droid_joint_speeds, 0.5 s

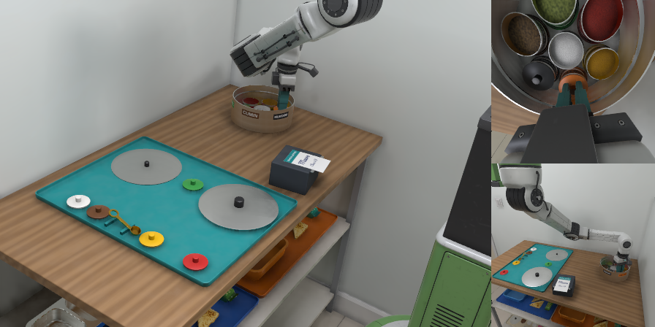R joints 8 50 77 68 -48 -85 -112, 673 -398 56, 0 0 -100, 63 -78 0, 12. Torso joints 563. Base. Camera -204 1237 893, 45 -74 -50, -82 -56 10

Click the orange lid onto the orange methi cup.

[-0.01, 0.01, -0.01, 0.02, 0.00, -0.02, 0.00, 0.74, 0.001, 0.000, 0.000, 0.000]
